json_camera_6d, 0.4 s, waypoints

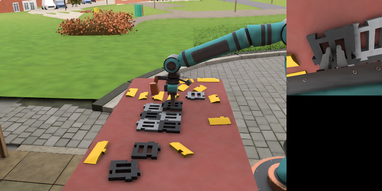R 159 48 1425, 4 93 36, -18 36 -91, 13. Base. Camera 1407, -4 -93 -37
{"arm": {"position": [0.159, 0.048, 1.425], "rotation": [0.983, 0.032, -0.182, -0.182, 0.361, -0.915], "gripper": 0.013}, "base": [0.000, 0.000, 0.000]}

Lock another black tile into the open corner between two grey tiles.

{"arm": {"position": [0.157, 0.049, 1.428], "rotation": [0.985, 0.030, -0.172, -0.171, 0.364, -0.916], "gripper": 0.000}, "base": [0.000, 0.000, 0.000]}
